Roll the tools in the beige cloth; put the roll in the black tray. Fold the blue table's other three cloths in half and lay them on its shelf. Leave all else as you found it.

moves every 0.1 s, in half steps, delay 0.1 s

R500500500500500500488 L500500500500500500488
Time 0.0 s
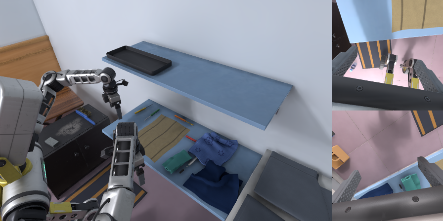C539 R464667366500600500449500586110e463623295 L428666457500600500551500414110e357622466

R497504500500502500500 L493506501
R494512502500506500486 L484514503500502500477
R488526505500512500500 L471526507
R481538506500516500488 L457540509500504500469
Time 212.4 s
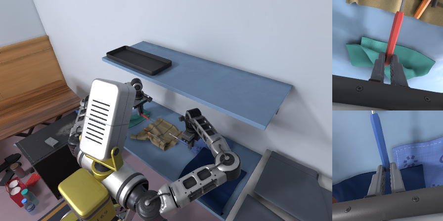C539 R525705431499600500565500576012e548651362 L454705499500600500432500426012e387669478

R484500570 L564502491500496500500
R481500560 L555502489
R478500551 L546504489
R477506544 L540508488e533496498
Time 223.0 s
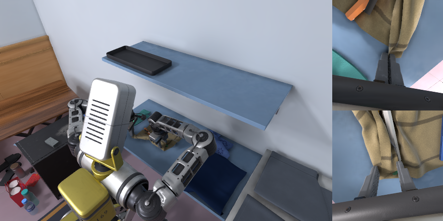C539 R488714442511598513565483574034e532648384 L441718466500600500471500404003e369669474

L500502500
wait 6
L500504500
hold
L500502500
hold
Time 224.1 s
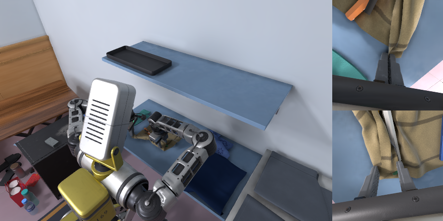C539 R488715442511598513565483574034e532648384 L441718466500600500471500404003e369669474

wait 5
L500504500
hold
L500502500
hold
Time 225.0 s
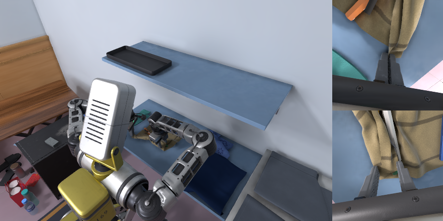C539 R488714442511598513565483574034e532648384 L441718466500600500471500404003e369669474

hold
hold
hold
hold
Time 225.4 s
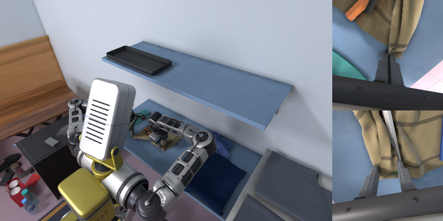C539 R488715442511598513565483574034e532648384 L441718466500600500471500404003e369669474

hold
L500504500
hold
L500502500
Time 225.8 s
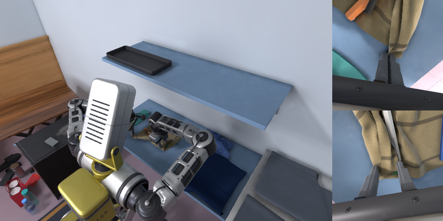C539 R488714442511598513565483574034e532648384 L441718466500600500471500404003e369669474

hold
hold
hold
hold
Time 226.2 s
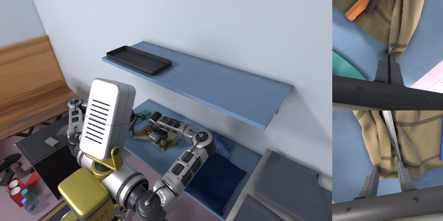C539 R488715442511598513565483574034e532648384 L441718466500600500471500404003e369669474

hold
L500504500
hold
L500502500
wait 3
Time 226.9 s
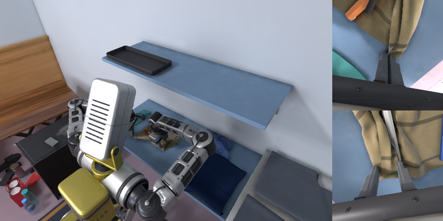C539 R488715442511598513565483574034e532648384 L441718466500600500471500404003e369669474

R500502500500500500490
R500502500500500500490
R500500500500500500492
hold
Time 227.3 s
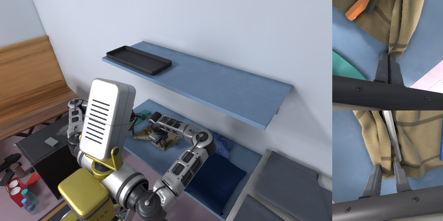C539 R488715442511598513565483574024e532648384 L441718466500600500471500404003e369669474

hold
hold
R500500500500500500492
R500500500500500500492
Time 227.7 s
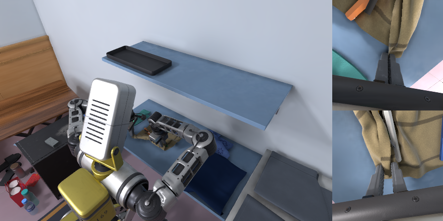C539 R488715442511598513565483574016e532648384 L441718466500600500471500404003e369669474

hold
hold
hold
hold
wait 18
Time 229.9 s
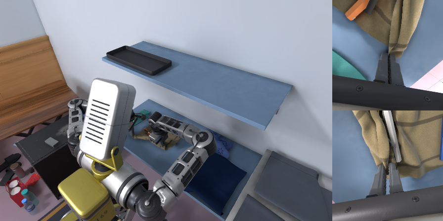C539 R488715442511598513565483574008e532648384 L441718466500600500471500404003e369669474

hold
hold
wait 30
R499496499499500501500 L500498500
R499492496 L500492497500502500500
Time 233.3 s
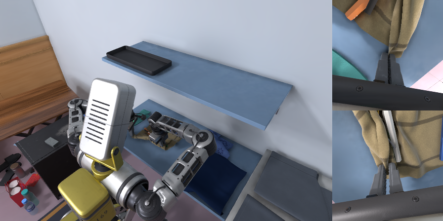C539 R488714442511599513565483574008e532648384 L441718466500600500471500404003e369669474

R500486494497500503500 L502486496501504499500
R499482493497498503500 L502484496501506501500
R498484491497498503500 L500484494501508501500
R497486487496500504500 L501486492500508500500
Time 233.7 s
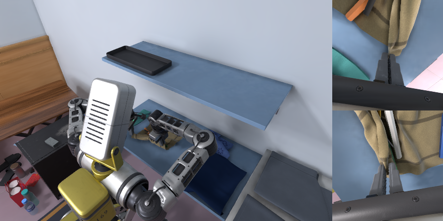C539 R488711441509599511564485575008e532647384 L441715465500600500467500405003e370668474

R496488480494500502500 L498488489500510500500
R492490475493500504500 L498490486500512500500
R490490474494500505500 L497492484500514500500
R490490471494500505500 L497492484500514500500
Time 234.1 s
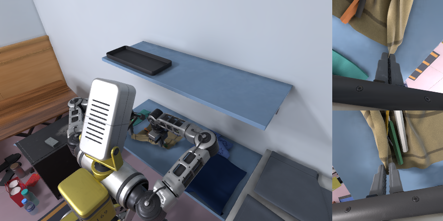C539 R486709436506600507565491576008e533646382 L441713463500600501460500408003e370668474

R490492471494500505500 L495492483500514500500
R490494477496500504500 L495494486500512500500
R493496483497500503500 L496496490500508500500
R495498488 L499498493499506501500
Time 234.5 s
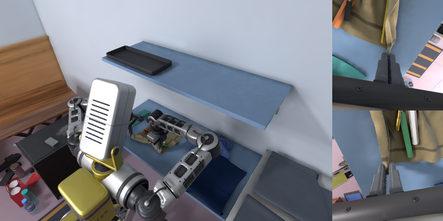C539 R484707431503600503565496576007e535645380 L440711459500600501451501413003e370667474

R498498494499500501500 L499498496
hold
hold
hold
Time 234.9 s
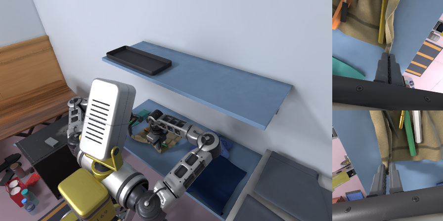C539 R484707430502600502565497576007e535645379 L440711459499600500449500414003e370667474

R498504494 L499502499501502499500
R495508488 L498504494501506499500
R493510483 L497504487500510500500
R490514477501502499500 L494506484499512499500
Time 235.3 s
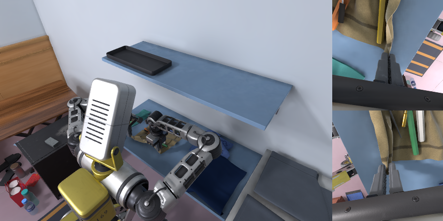C539 R483708428502600502565497576007e536645379 L439711458500600501447501415003e370667474

R487516474 L493506483499514499500
R487516474501500499500 L493508483500512500500
R489514478 L494508484500510500500
R488514481501500499500 L494508487500506500500
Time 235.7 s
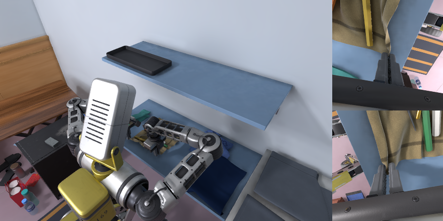C539 R480711422503600504565495576007e536646378 L438713454501600500439501421003e369668473

R488514484 L492508488500504500500
R488514484501500499500 L492510488
R488514484503500497500 L492510488500502500500
R490514485503500497500 L492510488500504500500
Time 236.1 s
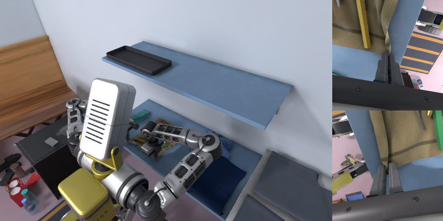C539 R478714418504600505565493575007e536646379 L436715451501600500437501423003e368668473

R491512490503500497500 L492510488
R491510490503500497500 L495508491
R493506493 L498506494
R496504496 L496504496
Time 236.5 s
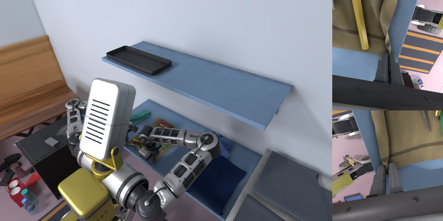C539 R476717416507599508565490575007e535646380 L435717449501600500435501424003e367669473

hold
hold
hold
hold
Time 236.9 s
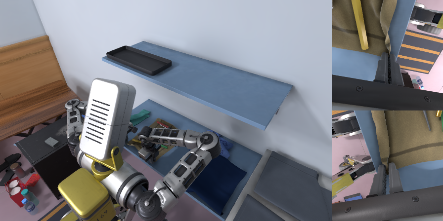C539 R475717416507599508565490575007e535646380 L434717448501600500435501424003e366669472

R500500500501500499513 L500500500500502500512
hold
R500500500500500500500
hold
